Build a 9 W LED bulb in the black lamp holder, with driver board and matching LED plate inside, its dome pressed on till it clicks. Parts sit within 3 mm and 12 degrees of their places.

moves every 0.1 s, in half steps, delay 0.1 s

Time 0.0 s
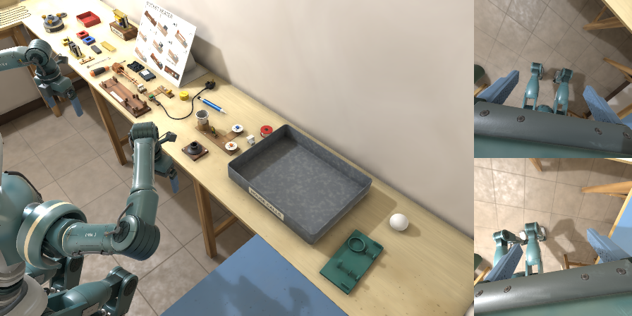C548 R433727430500600501590500456110e438682356 L351701492500600500590500457110e278660480

hold
B502499499
B506496498
B511491496
B517485494
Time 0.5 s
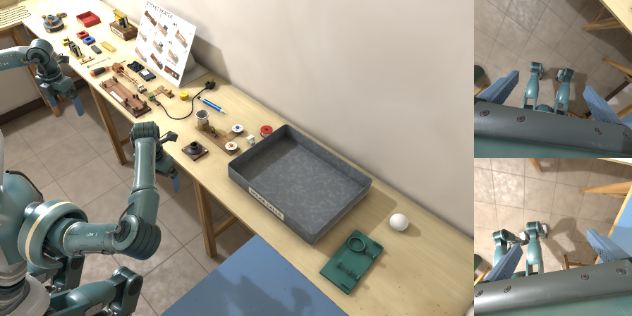C548 R435727431500600501590500456110e439682356 L353701493500600500590500457110e279660481

B523481492
B528477490
B533474488
B537470487
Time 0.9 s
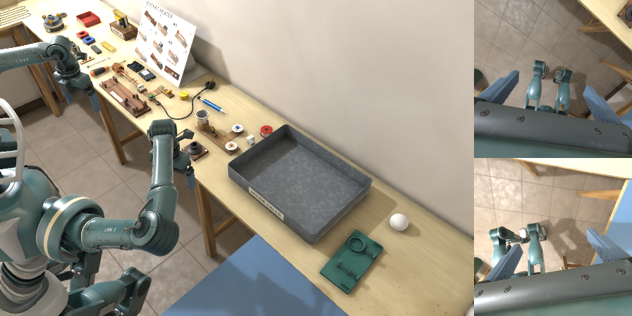C548 R448727433500600501589500454110e449682358 L368701498500600500589500455110e292660486

B540467485
B543465484
B545463484
B547462483
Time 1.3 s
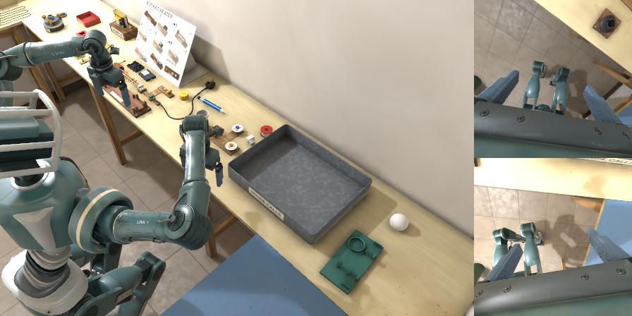C548 R470727437500600501586500450110e467682362 L393701505500600500587500451110e316660496

B548461483
B548461482
B547461483
B546462483
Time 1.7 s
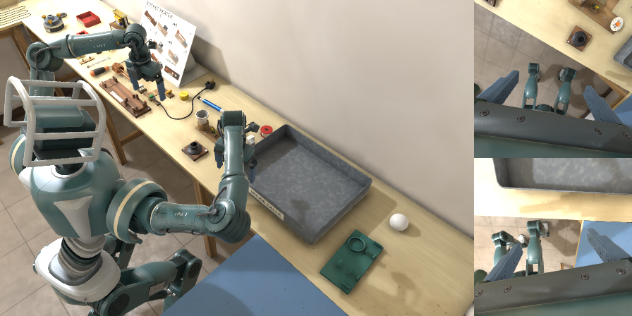C548 R496727440500600501584500445110e489682365 L422701512500600500584500446110e345660507

B544463484
B541466485
B538469486
B534473487
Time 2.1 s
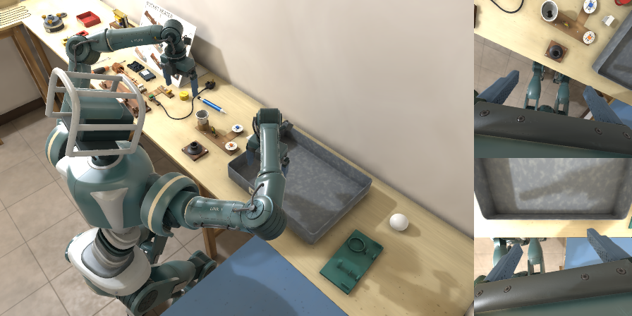C548 R520727441500600501581500442110e509682367 L450701516500600500582500443110e373660516

B530476489
B525480491
B520484493
B515488495
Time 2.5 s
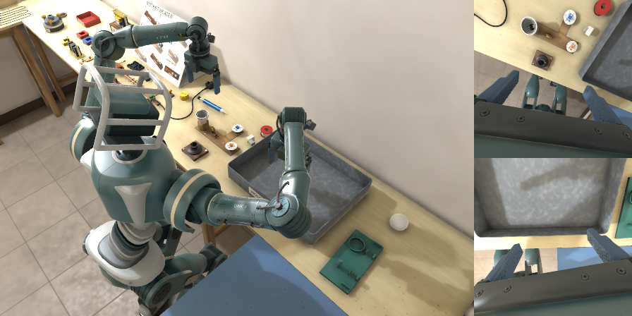C548 R536727441500600501579500439110e526682368 L469701519500600500580500440110e395660522

B509493497
hold
hold
hold
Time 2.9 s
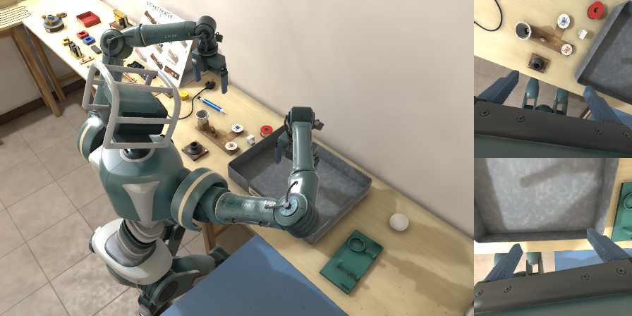C548 R539727442500600501579500438110e528682368 L472701519500600500580500439110e398660523

hold
hold
hold
L496506506500492500470
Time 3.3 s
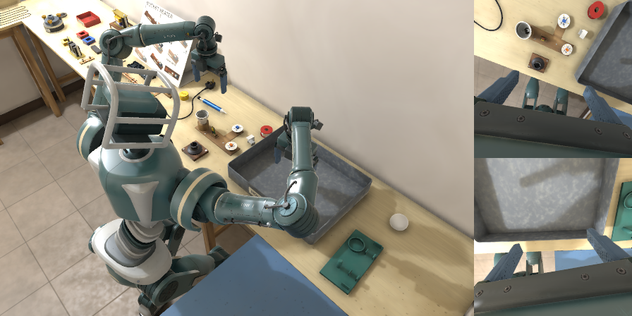C548 R539727442500600501579500438110e528682368 L472701519500600500580500439110e398660523

L494514511500482500500
L489526520500468500500
L484534529500454500500
L477546538500436500500e473500507
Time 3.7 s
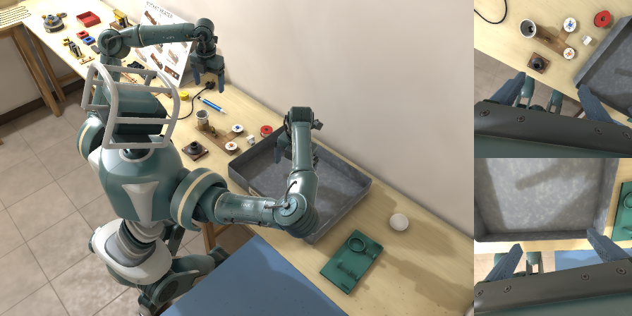C548 R539727442500600501579500438110e528682368 L470705522500600500589500454085e396660524

L474556546500426500500e468500507
L471562549500422500500e470502511
L471568549500420500500e472508516
L471572549500418500500e475522528
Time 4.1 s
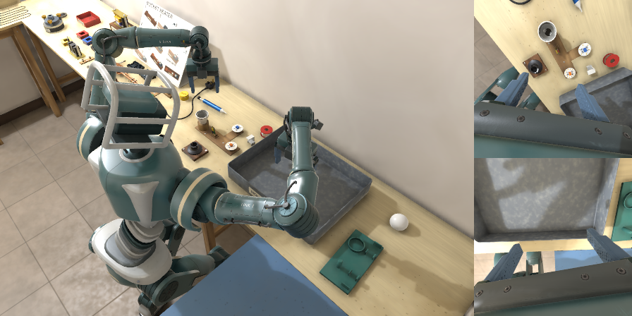C548 R539727442500600501579500438110e528682368 L464717532500600500600500506080e390661526

L473574548500418500500e476538541
L475576543500420500500e476546545
L478578540500418500500e480544539
L481576532500418500500e484542535
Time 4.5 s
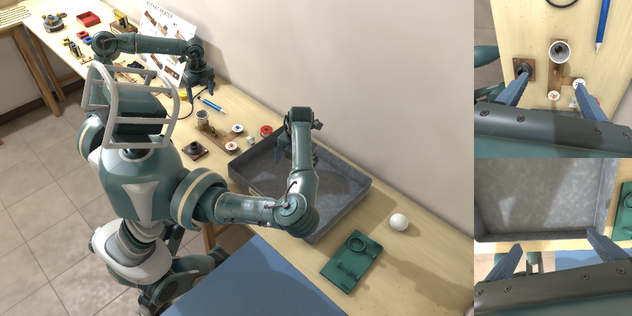C548 R539727442500600501579500438110e528682368 L459734542500600500579500561080e385667533

L485574526500422500500e488546533
L490562517500432500500e495534524
L494550511500442500500e498526516
L497534503502460499500e499520513
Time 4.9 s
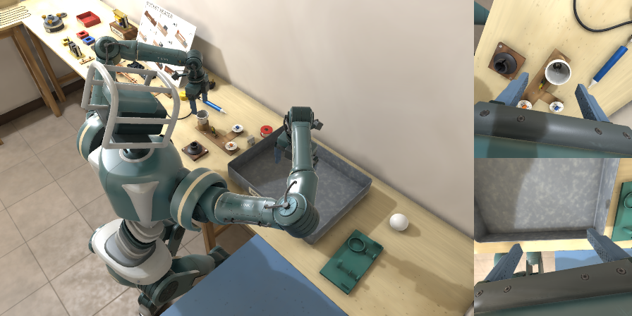C548 R539727442500600501579500438110e528682368 L456748547500600500537500593080e383676540

L498524501500476500500e500518511
L500510500500488500500e501510506
Le501504502
hold
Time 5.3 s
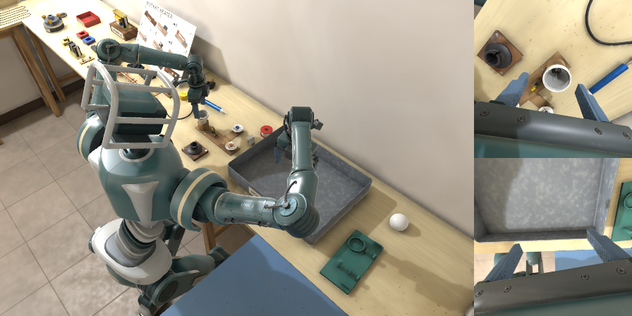C548 R539727442500600501579500438110e528682368 L455752547500600500521500598080e383680542

hold
L504512505500500500486
L507528510500502500500
L507544510
L503552507
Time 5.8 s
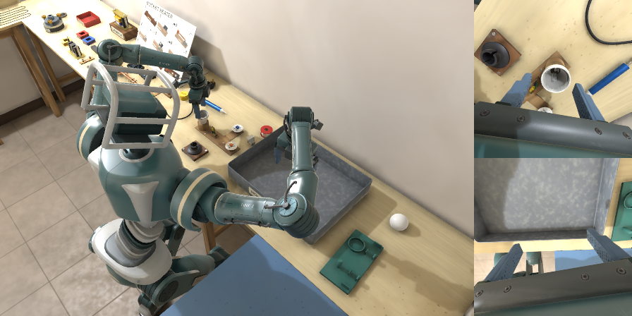C548 R539727442500600501579500438110e528682368 L456755548500600500522500598066e384681543

L502546504
L501532502
L500516500
L500506500
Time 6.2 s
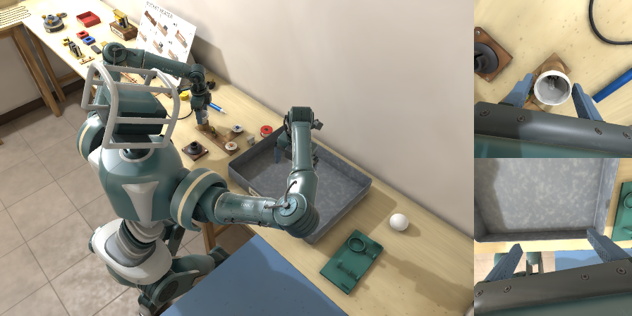C548 R539727442500600501579500438110e528682368 L457764549500600500522500598066e386685545

hold
L500500500500500500460
L500498500500500500460
L500498500500500500460
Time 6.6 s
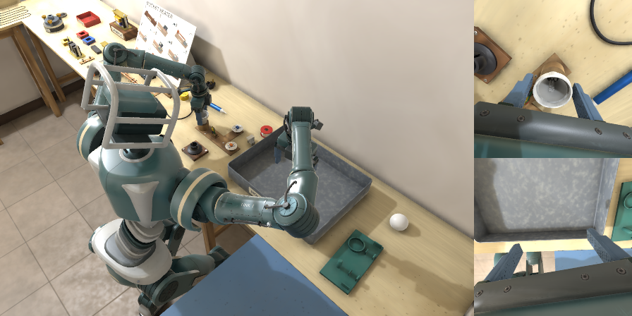C548 R539727442500600501579500438110e528682368 L457765549500600500522500598063e386685545

L500500500500500500460
L500500500500500500490
L500500500500500500490
L500500500500500500490
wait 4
L499496492507500497500
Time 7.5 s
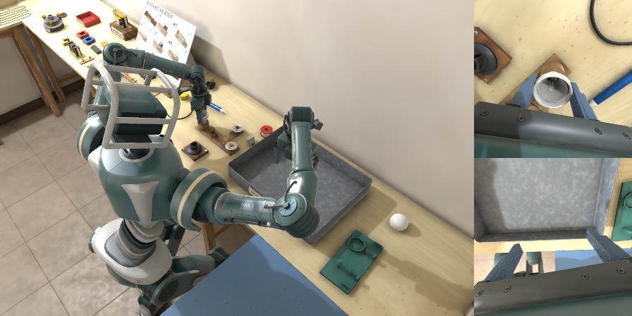C548 R539727442500600501579500438110e528682368 L456765549500600500522500598054e386685545

L498492486514500496500
L497490484512500497500
L496488486
L499488494498500501500
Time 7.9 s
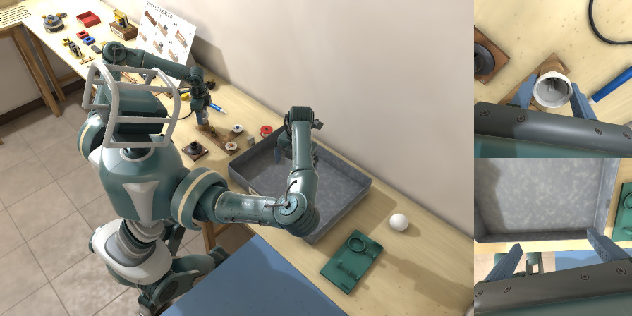C548 R539727442500600500579500438110e528682368 L457765549501600505522495598054e385684544

L501486502488500503500
L502486510482500503500
L504486516482500503500
L505488517487500501500
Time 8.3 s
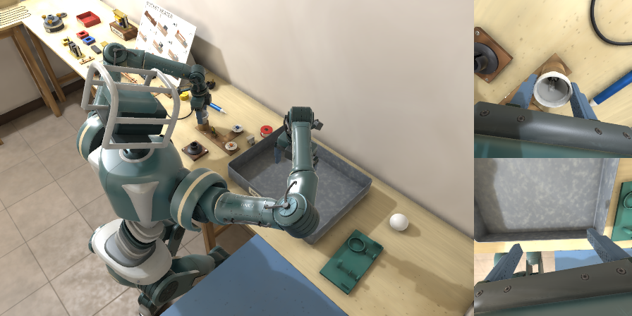C548 R539727441500600501579500438110e528682368 L456765549499600497522503598054e386685545

L504488516496500500500
L503488507506500498500
L502488499514500496500
L501486491520500496500
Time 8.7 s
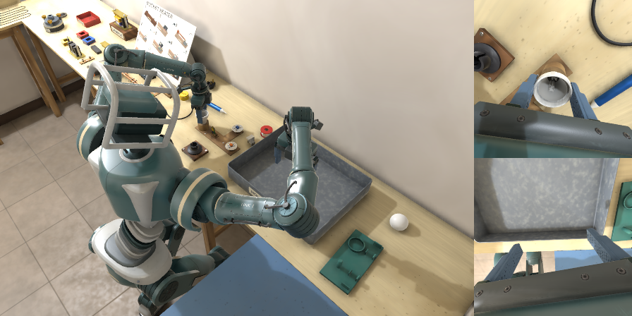C548 R539727442500600501579500438110e528682368 L456764549499600495522505597054e386687546

L497486484522500495500
L497488484516500496500
L499488487506500498500
L500486496494500501500
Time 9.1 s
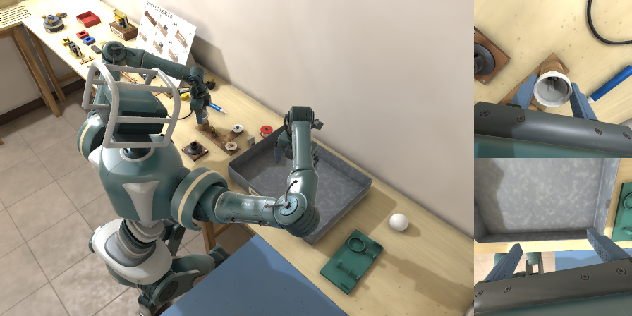C548 R539727442500600500579500438110e528682368 L456764549501600507522493597054e385683544

L502486504486500502500
L503486512480500504500
L505484517480500504500
hold
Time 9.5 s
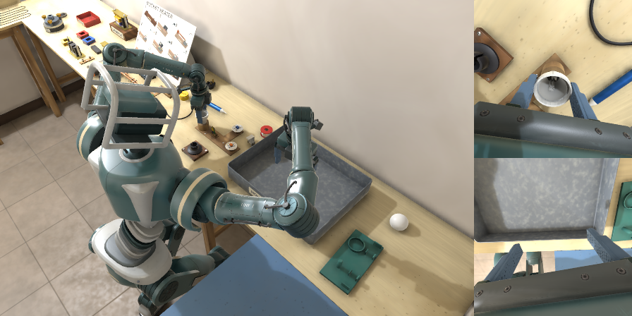C548 R539727441500600501579500438110e528682368 L456764549499600496522504597054e385686545

L505484513
L504484505511500495500
L501484497517500495500
L500482489521500493500
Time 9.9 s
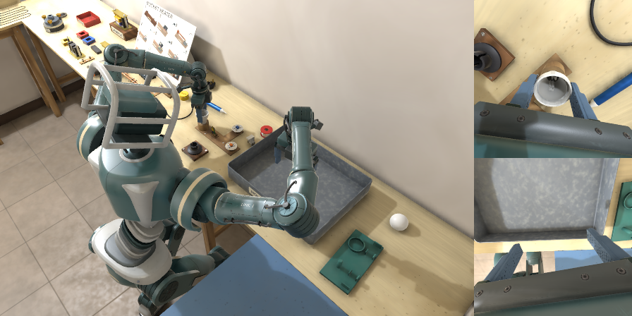C548 R539727442500600501579500438110e528682368 L456763549498600495522505597054e386687546

L497482484519500494500
L498482486512500497500
hold
L501484497490500502500
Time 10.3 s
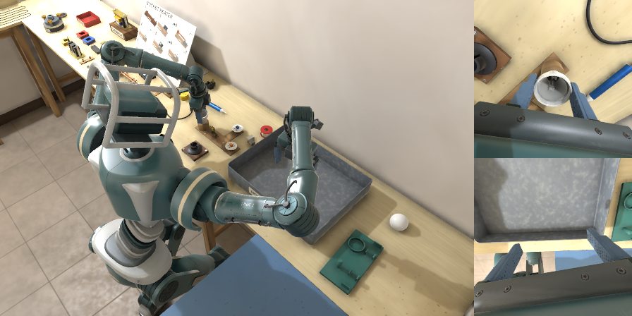C548 R539727442500600500579500438110e528682368 L456762548502600508522492597054e384683544

L503496512484500503500
L503500512
hold
L500500500500500500500
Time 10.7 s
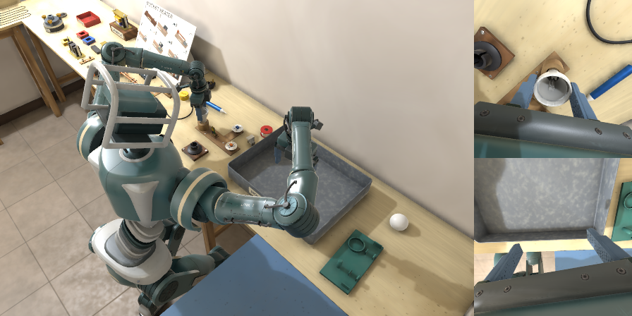C548 R539727442500600501579500438110e528682368 L457760549500600500522500598054e385684545

L500500500
L500498500
L500486500
L499472498500502500500
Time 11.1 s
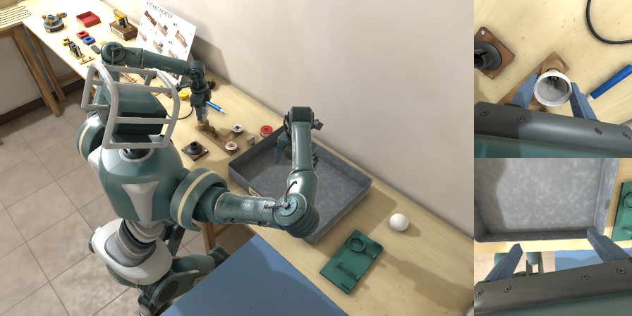C548 R539727442500600501579500438110e528682368 L457760549500600500522500598054e385684544

L497462488500506500500
L493460473500514500500
L488470446500528500500e486478488
L485482424500538500500e488478488
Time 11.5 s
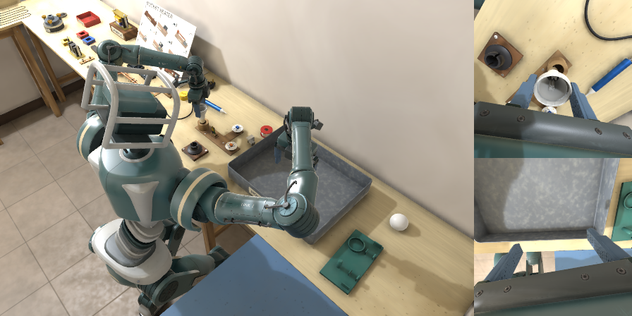C548 R539727442500600501579500438110e528682368 L455752543500600500532500595054e382680543

L481494408500544500500
L478500403500544500500
L481504408500544500500
L485504417498544501500
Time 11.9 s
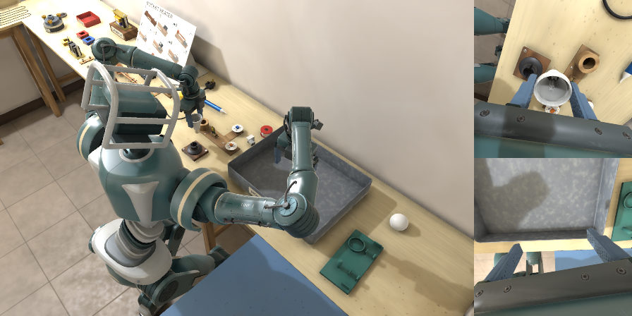C548 R539727442500600501579500438110e528682368 L452751526501600501557499582054e380678541

L488504440498534501500
L491502463498522501500
L497500482500512500500
Le503492497
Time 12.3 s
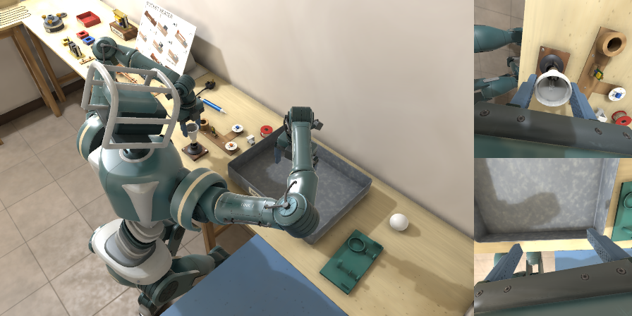C548 R539727442500600501579500438110e528682368 L449752514500600500574500567054e382677541

L500500500500500500500
L500500500
L500502500
L500506500498498501500
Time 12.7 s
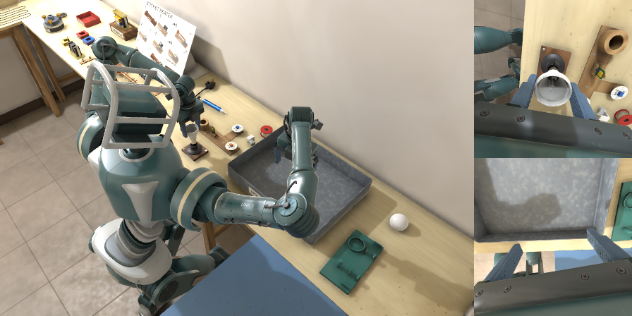C548 R539727442500600501579500438110e528682368 L449752514500600500575500566054e382676540

L500510500499498503500
L500510500499498503500
L501510502
L501510502
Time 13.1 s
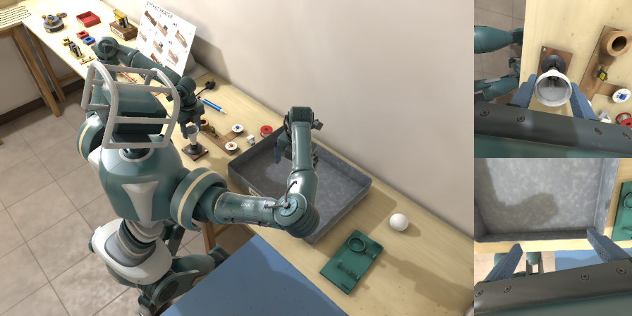C548 R539727442500600501579500438110e528682368 L449754514499600499574502567054e383677541

L500512500
L499512498
L500510500
L502510499
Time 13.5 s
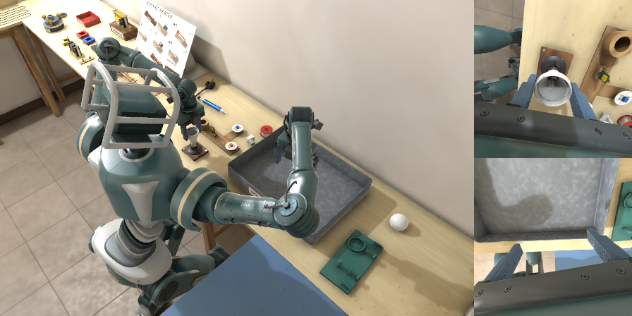C548 R539727442500600501579500438110e528682368 L449756514499600499574502567054e384678541

L502510499
L500510500
L500510500
L500512500
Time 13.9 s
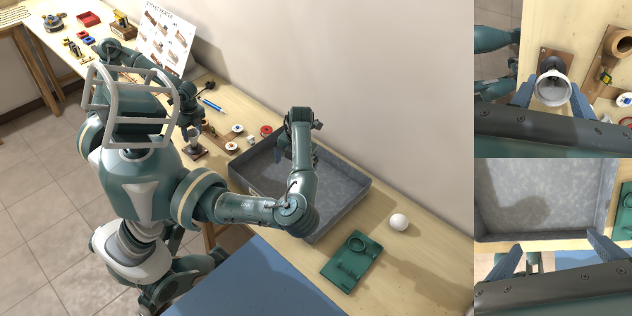C548 R539727442500600501579500438110e528682368 L450758514499600499574501567054e385679542

L500512500
hold
L500504500
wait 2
L500502500500500500513
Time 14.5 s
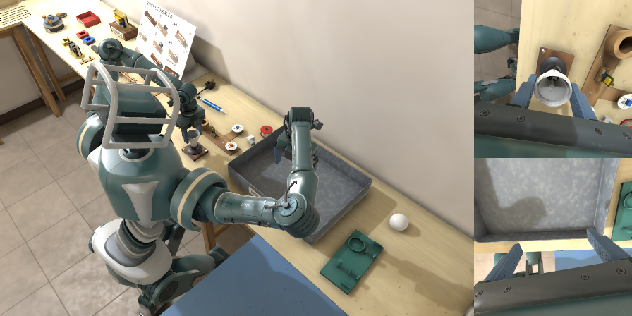C548 R539727441500600501579500438110e528682368 L450760514499600499574501567054e385679542

L500500500
hold
hold
hold
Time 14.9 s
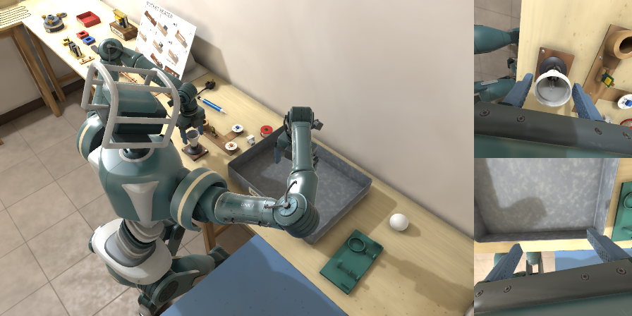C548 R539727442500600501579500438110e528682368 L450760514499600499574501567067e385679542

L500482500
L501464502500500500460
L504450505500500500460
L510446513500500500461e488482488
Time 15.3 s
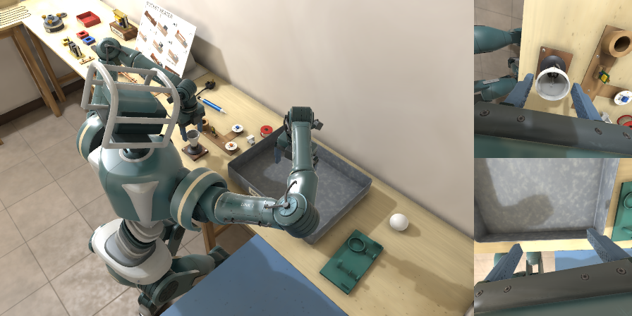C548 R539727442500600501579500438110e528682368 L450755514499600499574501567060e384678542

L528458536e505490491
L548476558e524502501
L563500571e540516507
L567518576501502497500e550526509
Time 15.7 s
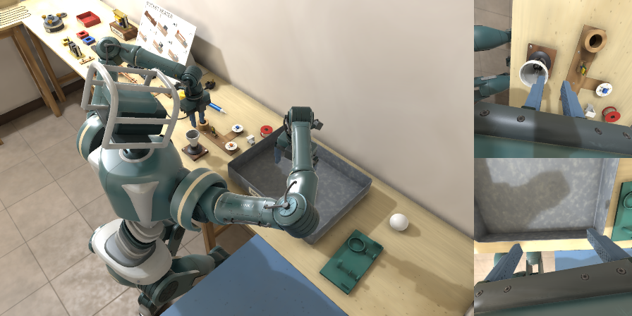C548 R539727442500600501579500438110e528682368 L457747523499600499574501567025e385677540

L556538565e544532512
L540552548e537530510
L522552526
L511540511
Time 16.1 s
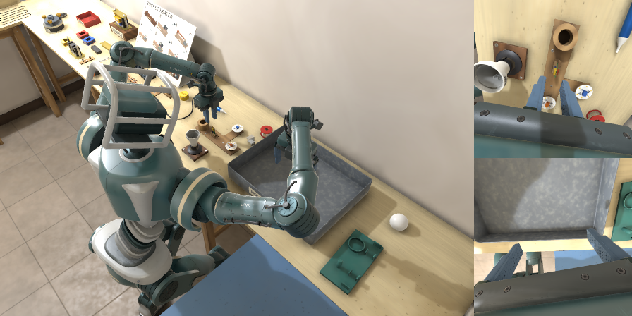C548 R539727442500600501579500438110e528682368 L468756535500600499574501567025e394683542

L503522503
L500508500
hold
hold
